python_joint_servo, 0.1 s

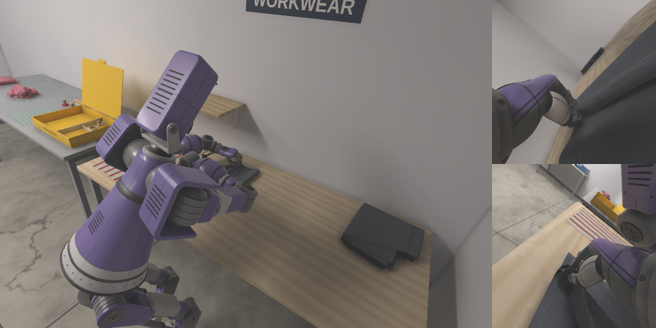R joints 90 -7 -90 103 62 -63 1, 234 249 852, 0 0 -100, -28 96 0, 1, tips 16 44 123, 22 60 125, 4 58 126, -13 55 121. L joints 73 41 -38 51 128 -58 -105, 645 263 837, 47 -38 -80, -27 80 -54, 1, tips 16 -37 125, 20 -54 125, 8 -52 127, -12 -47 122. Torso joints 399. Base. Camera -180 -687 1639, 58 62 -53, 76 -65 7
right.servo_j([1.563, -0.117, -1.565, 1.805, 1.076, -1.102, 0.021])
right.gripper.move(0.001)
right.move_thumb(0.016, 0.044, 0.123)
right.move_index(0.022, 0.060, 0.125)
right.move_middle(0.004, 0.058, 0.126)
right.move_ring(-0.013, 0.055, 0.121)
left.servo_j([1.267, 0.723, -0.660, 0.885, 2.232, -1.021, -1.837])
left.gripper.move(0.001)
left.move_thumb(0.016, -0.037, 0.125)
left.move_index(0.020, -0.054, 0.125)
left.move_middle(0.008, -0.052, 0.127)
left.move_ring(-0.012, -0.047, 0.122)
torso.move(0.399)
base.move(0.000, 0.000, 0.000)

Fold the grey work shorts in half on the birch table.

right.servo_j([1.521, -0.125, -1.580, 1.776, 1.050, -1.092, -0.008])
right.gripper.move(0.000)
right.move_thumb(0.019, 0.069, 0.110)
right.move_index(0.021, 0.046, 0.119)
right.move_middle(0.005, 0.047, 0.121)
right.move_ring(-0.012, 0.055, 0.121)
left.servo_j([1.272, 0.708, -0.656, 0.838, 2.240, -1.046, -1.861])
left.gripper.move(0.000)
left.move_thumb(0.019, -0.070, 0.109)
left.move_index(0.020, -0.037, 0.117)
left.move_middle(0.005, -0.038, 0.120)
